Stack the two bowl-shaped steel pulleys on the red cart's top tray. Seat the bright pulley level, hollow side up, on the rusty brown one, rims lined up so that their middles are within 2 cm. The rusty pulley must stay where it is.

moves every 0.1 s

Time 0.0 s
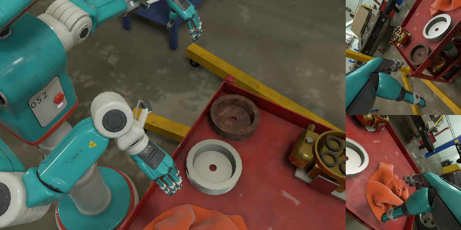C555 R495627308500600500585500447064t510492581i514569582m503570583r492570580l481569568e438613291 L507621400500600500415500553063t510508581i514431582m503430583r492430580l481431568e467623439

R498499500 L498499500
hold
Le505505495
Le508509492
Le509509491
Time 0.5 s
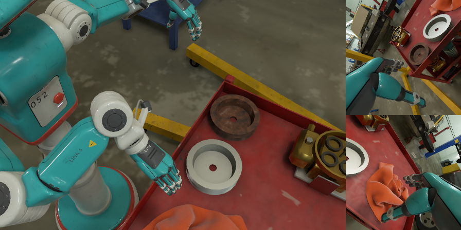C555 R495627308500600500585500447064t510492581i514569582m503570583r492570580l481569568e438613291 L506621400499600500415500553063t510508581i514431582m503430583r492430580l481431568e469625437

Le509510490
L498500499t500497501i500503501m500504500r500504500l500502501e509509489
R498500499 L499504488500498499500t500488501i500512501m500512500r500512500l500509504e505503495
R497500497 L501509474500496498500m500512500r500512500
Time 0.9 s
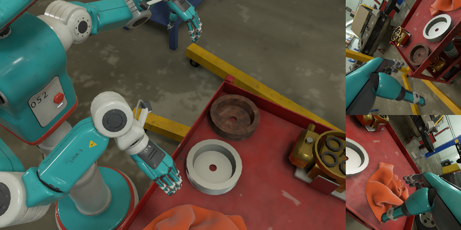C555 R495627308500600500585500447064t510492581i514569582m503570583r492570580l481569568e438613291 L507622398500600500415500552059t510504582i514435583m503435583r492435580l481434569e472628433

R495500494 L502513461499493496500t500489500i500510500m500511500r500511500l500507503
R494499492 L502516454499491495500t500497499i500501499m500505500r500505500l501506501
R494499493 L501515459498492495500t500497500i500503500m500503500r500503500
R494500494 L500513470498492496500t500497500i500500499l500503500e512481495
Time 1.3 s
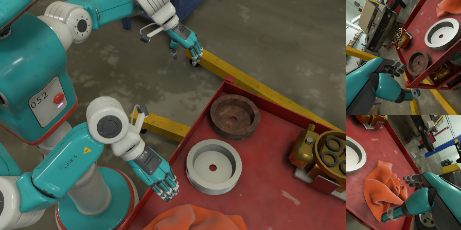C555 R494627305500600500585500447064t510492581i514569582m503570583r492570580l481569568e436614289 L508628383505600500410505544040t510494582i514443583m503445583r492445580l482443572e475619434

R494500494 L500511476498492496500t501484498i500507500m500504499r500501500
R494500494 L501510474499493496500t500497500i500501500m500501500
R493499491 L502515465499491495500t500502500i500501500
R492499488 L502519456498488494500
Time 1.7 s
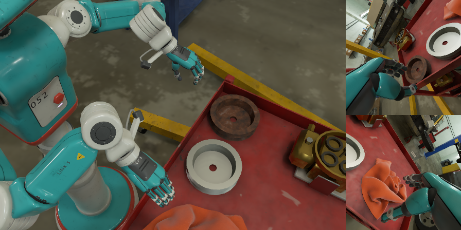C555 R491627302500600500585500447064t510492581i514569582m503570583r492570580l481569568e433614287 L509634369512599498406512531031t510488582i514447583m503447583r492446580l482445572e483625422

R491499487 L501521452498486493500t500504500
R491499488 L501522451499486492500
R492500490 L501524452499486492500
R493500492 L502526454498487493500
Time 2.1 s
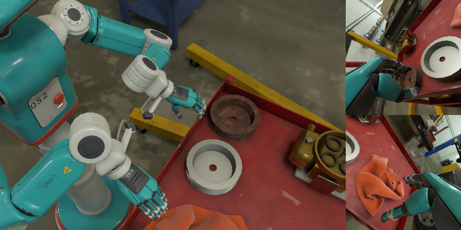C555 R488627297500600500585500447064t510492581i514569582m503570583r492570580l481569568e430615284 L511644348522597500403522510035t510492582i514447583m503446583r492446580l482445572e487635398

R494499494 L502528458498489494500
R496499497 L502529463499491494500
R497500499 L501528473499493496500
L500525484499495497500
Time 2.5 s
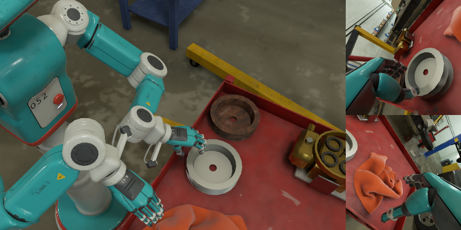C555 R487627295500600500585500447064t510492581i514569582m503570583r492570580l481569568e428615283 L512655333529596502404529497035t510492582i514447583m503446583r492446580l482445572e483640383

R499499501 L500516493
hold
hold
hold
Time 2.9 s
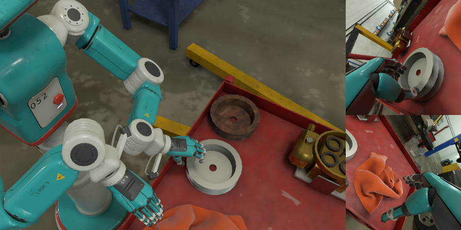C555 R487627295500600500585500447064t510492581i514569582m503570583r492570580l481569568e428615283 L512660330531595502405531494035t510492582i514447583m503446583r492446580l482445572e481642381

hold
hold
R498499502 L498499502
hold
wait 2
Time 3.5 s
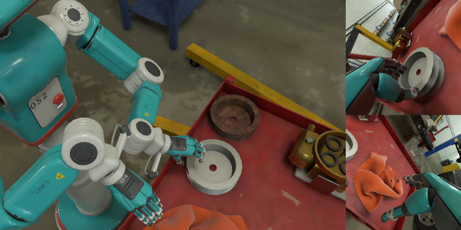C555 R487627295500600500585500447064t510492581i514569582m503570583r492570580l481569568e428615283 L512660330531595502405531494035t510492582i514447583m503446583r492446580l482445572e481642381

L500505501
L500512501
L499516501
L499517501
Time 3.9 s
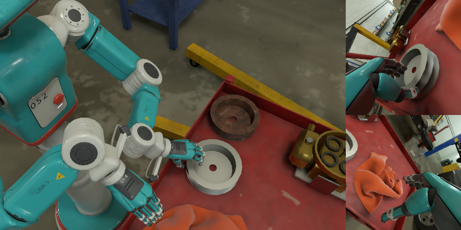C555 R487627295500600500585500447064t510492581i514569582m503570583r492570580l481569568e428615283 L512666330531595502405531494035t510492582i514447583m503446583r492446580l482445572e480643381

L499516501499499500500
L499515501
L499513501
L499509501
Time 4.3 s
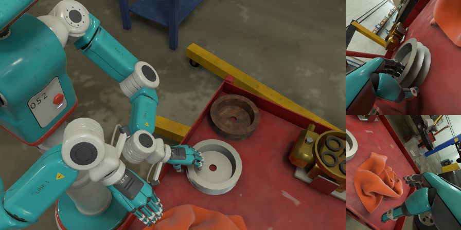C555 R487627295500600500585500447064t510492581i514569582m503570583r492570580l481569568e428615283 L512672330531595502405531493035t510492582i514447583m503446583r492446580l482445572e478646382

L499505501
L499501501
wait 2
Lt500495500i500505500m500505500r500505500l500505500
hold
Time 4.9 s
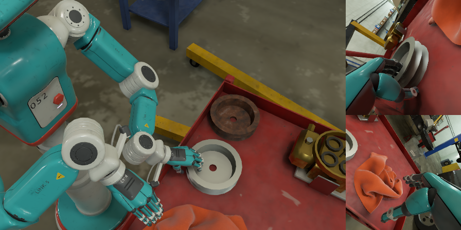C555 R487627295500600500585500447064t510492581i514569582m503570583r492570580l481569568e428615283 L512673330531595502405531493033t510491582i514447583m503447583r492447580l482446572e478646381

Lt500495500i500505500m500505500r500505500l500505500
Lt500496500i500505500m500505500r500505500l500499500
Lt500496500i500505500m500505500r500505500
Lt500496500i500505500m500505500r500505500
